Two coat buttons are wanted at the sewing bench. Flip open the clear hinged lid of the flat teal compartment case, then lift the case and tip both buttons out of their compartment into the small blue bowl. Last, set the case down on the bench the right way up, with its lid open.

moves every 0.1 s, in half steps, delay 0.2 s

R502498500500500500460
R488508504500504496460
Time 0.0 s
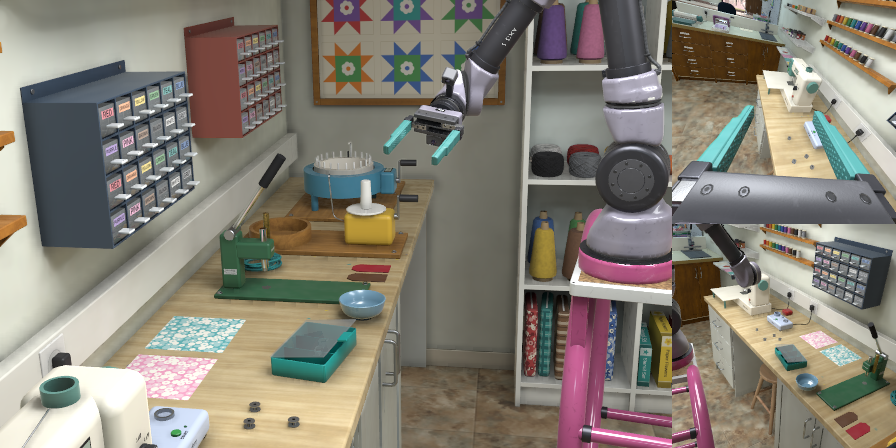C517 R529584613453529417412486545080e619492642

R468526507498510488460
R448544510497514482500
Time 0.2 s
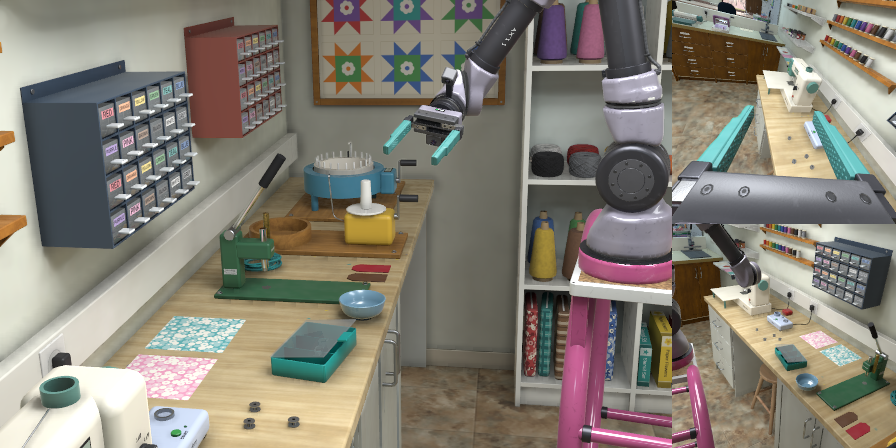C517 R528584613452530417412487546080e618492642

R436556514497518478460
R434566514499522474478
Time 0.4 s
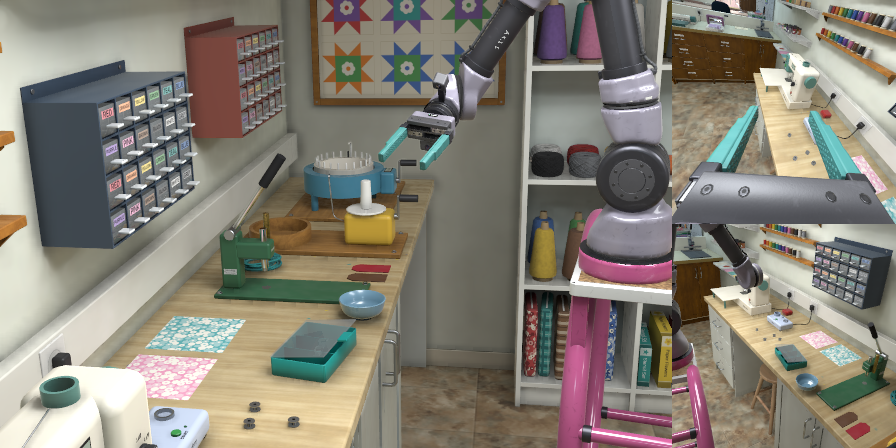C517 R522589614450532419414494551040e611493644

R438572514501524472500
R444578512501526472500
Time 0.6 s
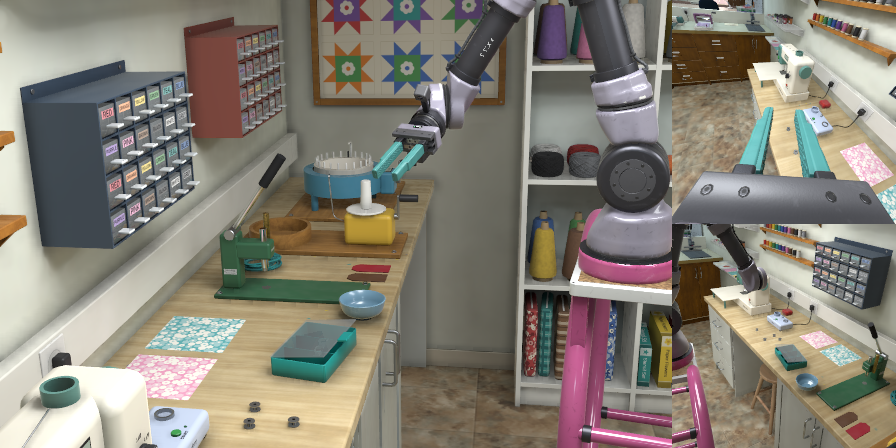C517 R512599616447538424420505559018e603496646

R452582512503526472500
R460586509505528472500
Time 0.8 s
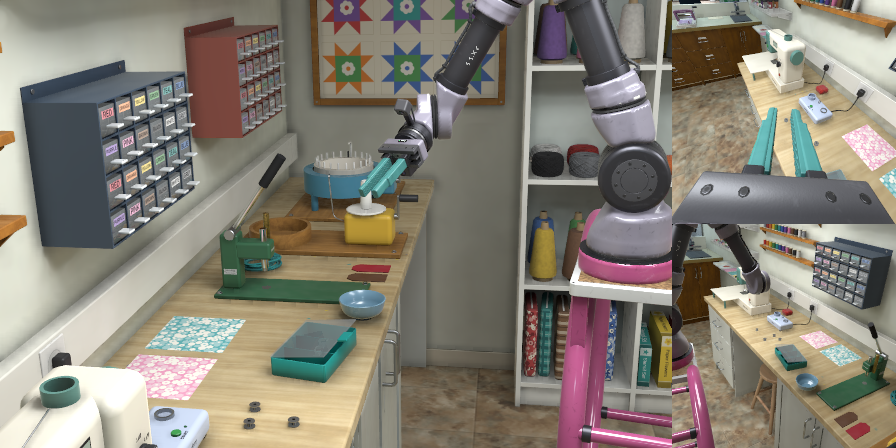C517 R508606617445543428425511565018e596498646

R468586511507528474500e448524496
R478588513507528474500
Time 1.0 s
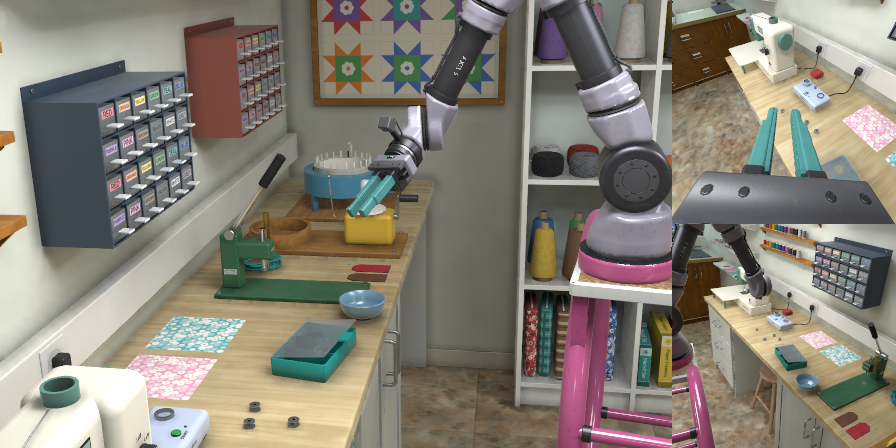C517 R503616618443550435433518572018e589501646

R484590515509528476500
R490590512511528478500
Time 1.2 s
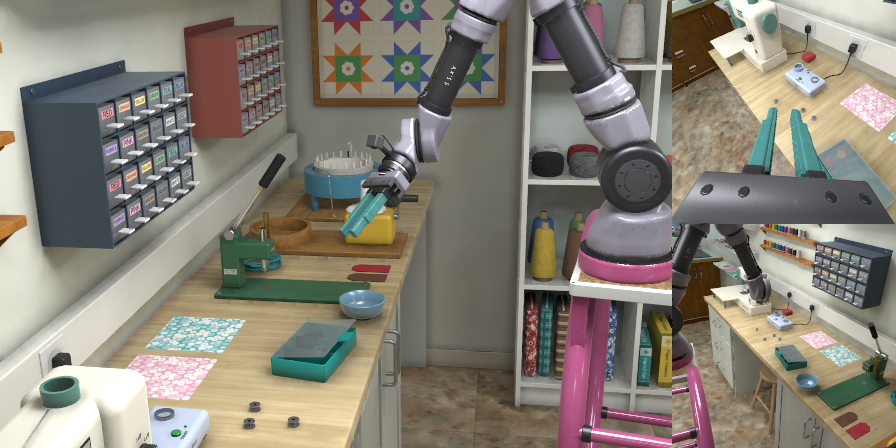C517 R500626620442557442443523579018e583504645

R497590516511530480500
R505590520513532482500
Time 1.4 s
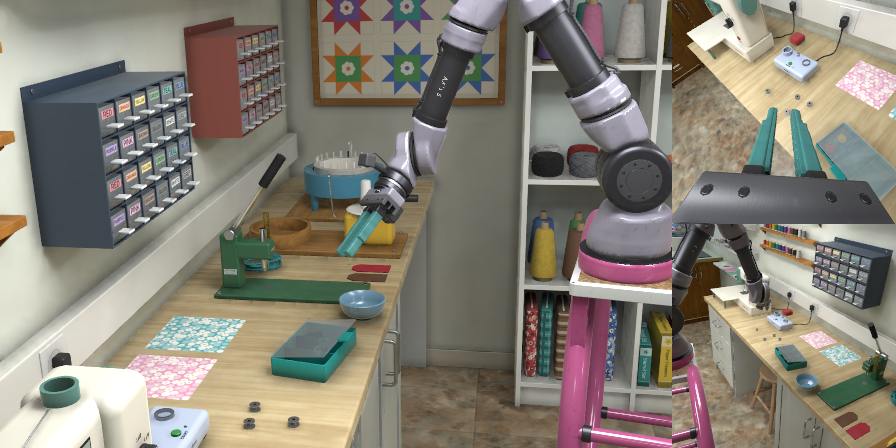C517 R498636621442565451454524585018e577507643

R509588522515532483500
R513582524516532487500
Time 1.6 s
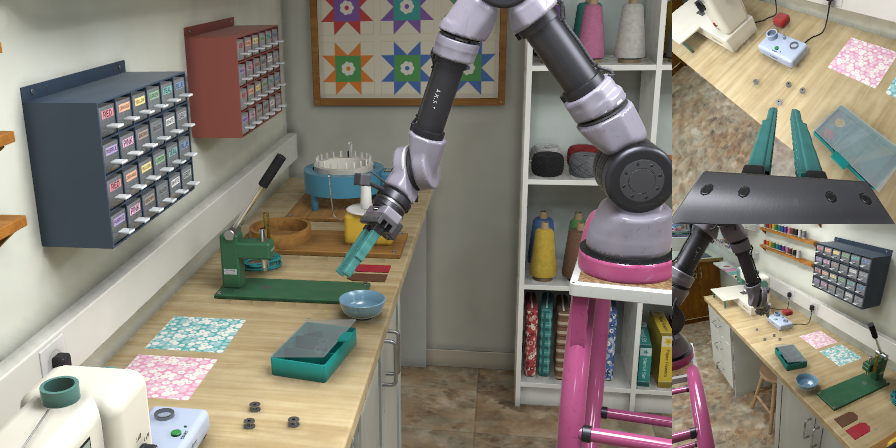C517 R498647623442571461466523591018e571511639

R517580529516534489500
R521574535516534493500e454548432
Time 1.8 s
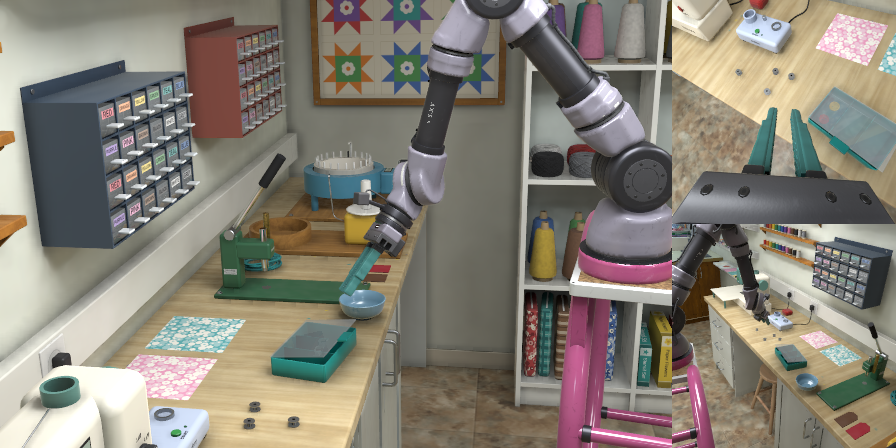C517 R499656625441576472478519596018e566515633

R525568539514536498500
R528560545514536502500e459560409
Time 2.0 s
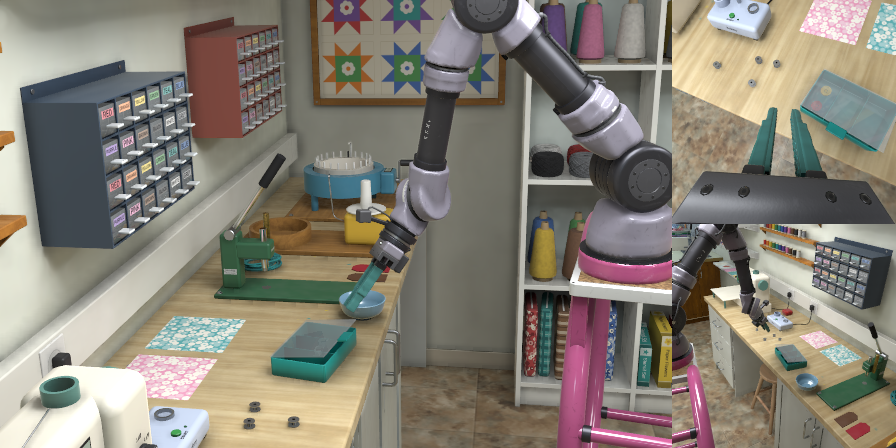C517 R501665629441579484491514599018e560521625

R528552547514536504500e466570387
R528542549514534508500e474580379
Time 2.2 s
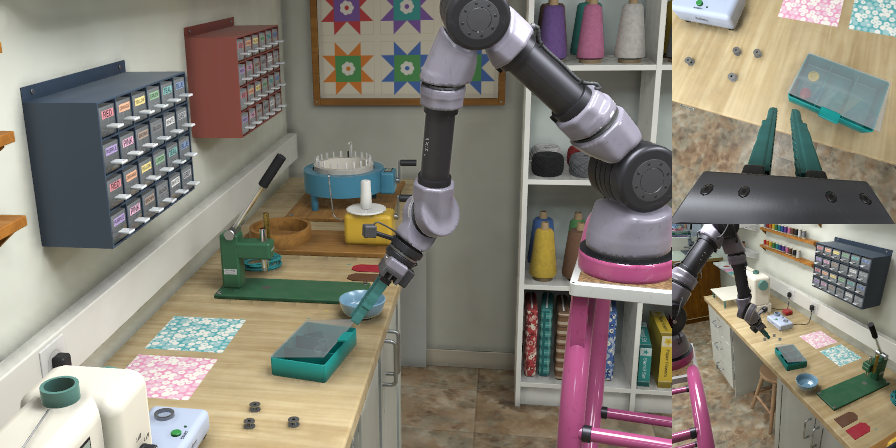C517 R504672634440580496505509599018e556527616

R526534549512532510500e482586381
R524526547510530512500e490586390
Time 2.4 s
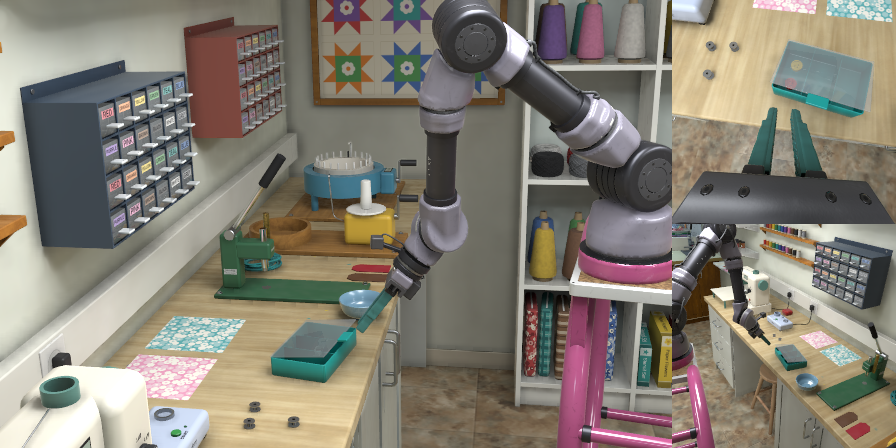C517 R507677639438578507517504598018e553536603

R519518539508526512500e502588390
R513508526506516508500e509570412
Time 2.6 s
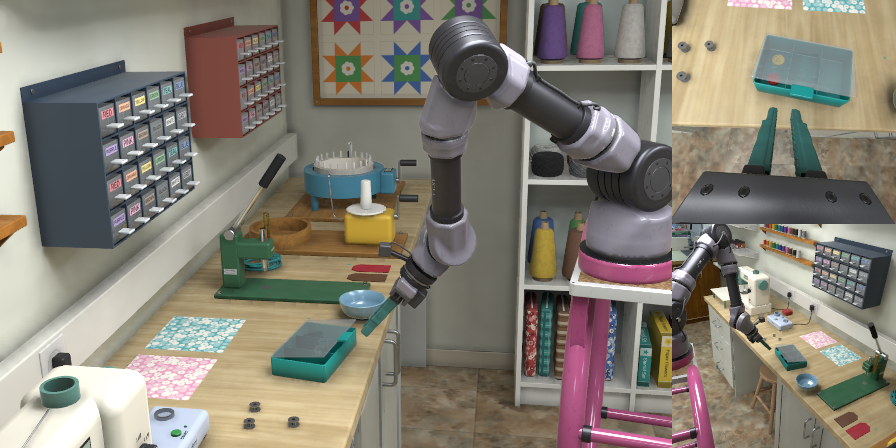C517 R510681644437575518528501596018e551545592

R504500510e507534458
R502498504
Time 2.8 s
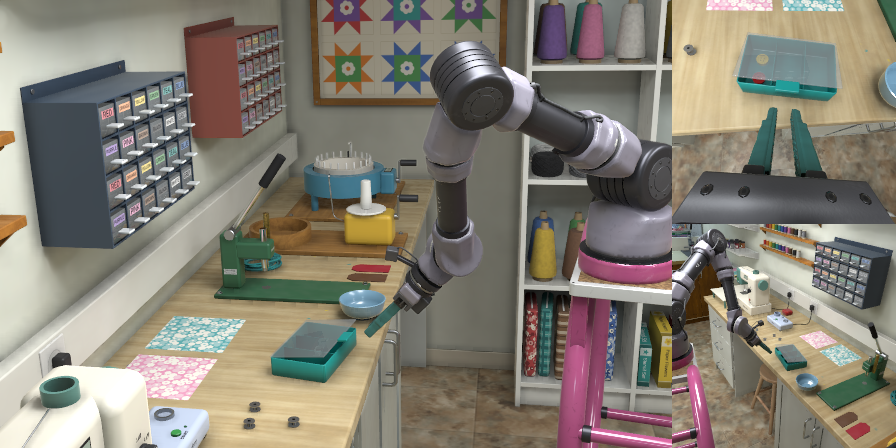C517 R511682647436573523534500594018e552553582

hold
hold
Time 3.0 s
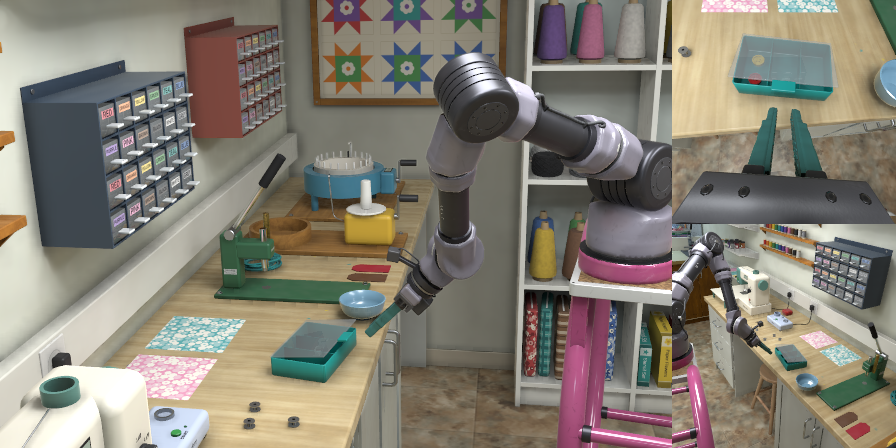C517 R511682648436573524535500594018e553554580

hold
hold
R504496502
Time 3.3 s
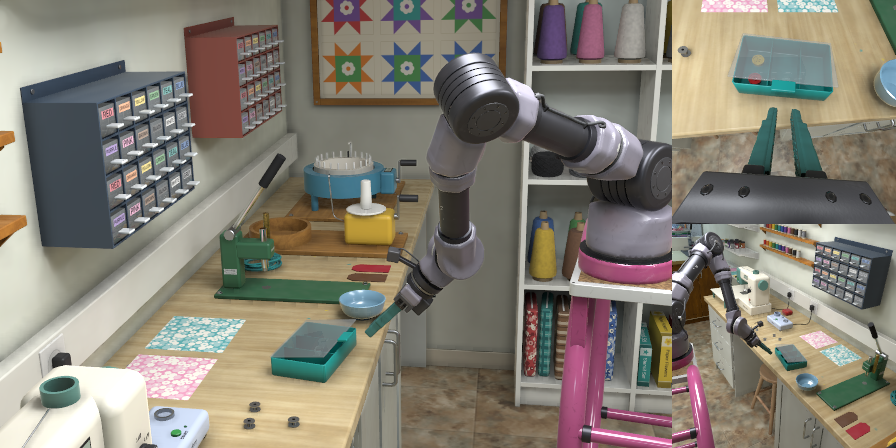C517 R511682648436573524535500594018e553554580

hold
R502496502
hold
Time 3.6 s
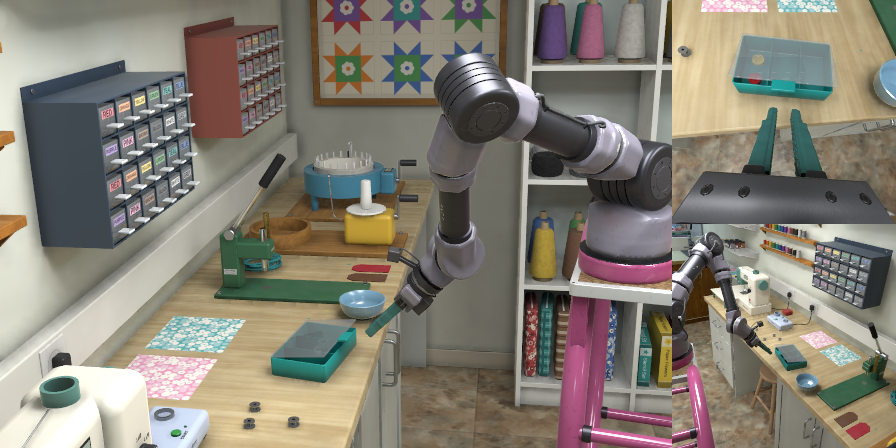C517 R511682648436573524535500594018e553554580

hold
R490516500500500502500e494530486
R478536501e489562472
R470542505502500502500e487570472
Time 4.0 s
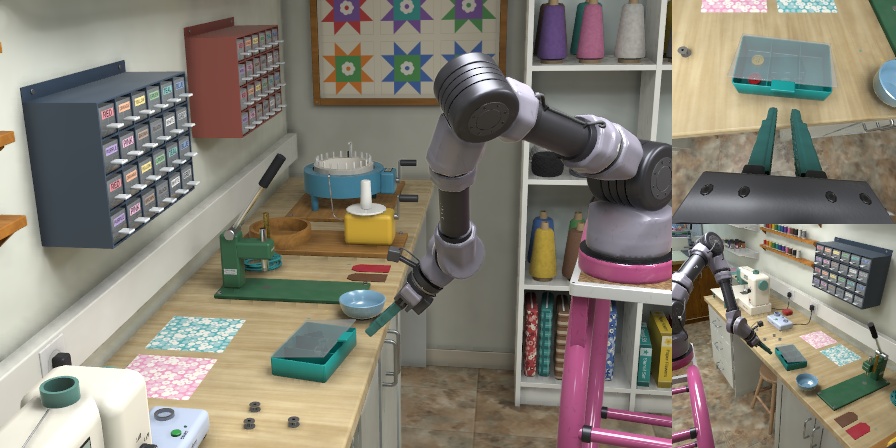C517 R511682648436573524535500594018e552556579

R468536509502500504500e487562480
R470526513e491554484
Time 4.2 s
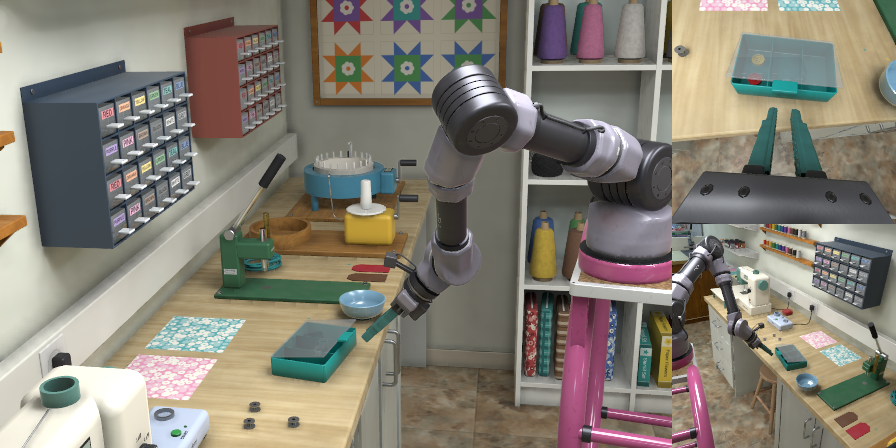C517 R508687648435572524535500594018e551564576

R472516513e497542484
R478506509e500528488
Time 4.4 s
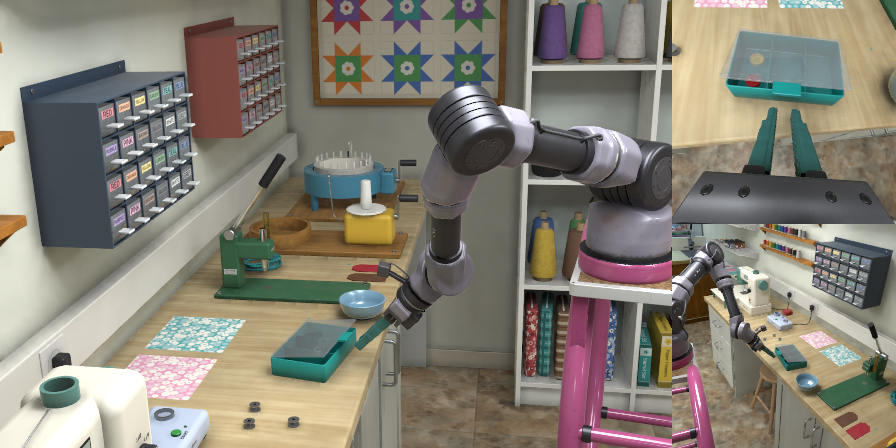C517 R504691649434571525535500594018e550570575

R484496509e502516490
R492484504e509506484
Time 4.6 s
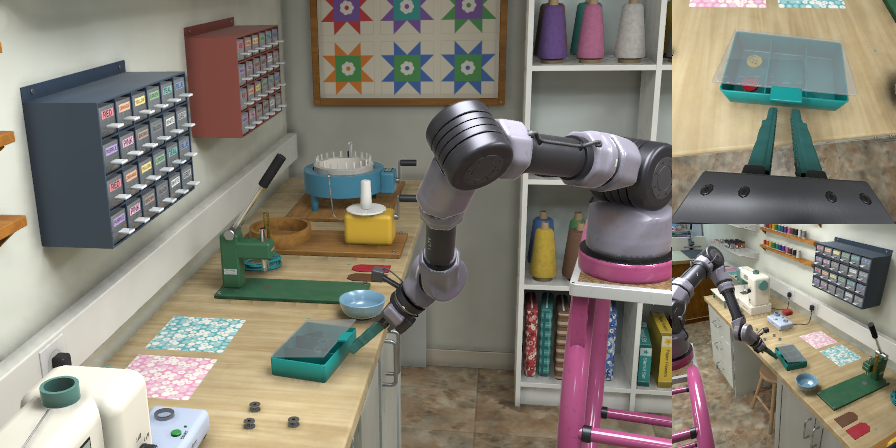C517 R501693650434571525535500594018e550573573

R496470502e517498477
R494456504e519482481
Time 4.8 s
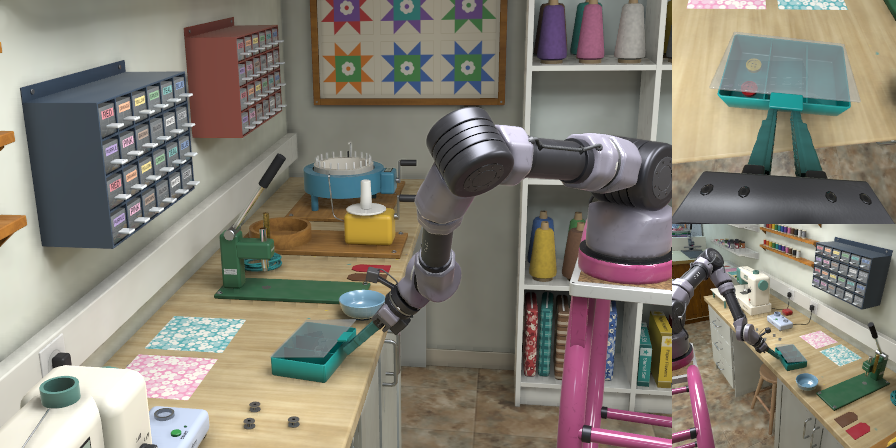C517 R499692651434571525535500594018e550574572

R488444506e516458497
R480434509e513438516
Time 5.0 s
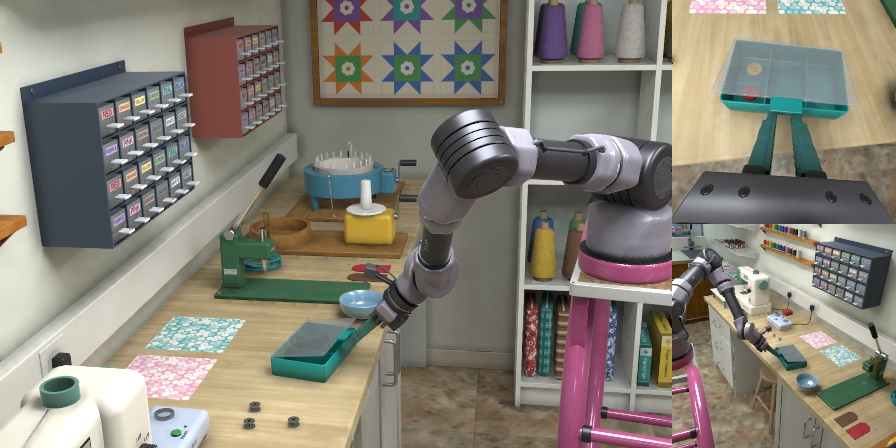C517 R499689651434571525535500594018e553572569

R474430513
R470432515500500498500
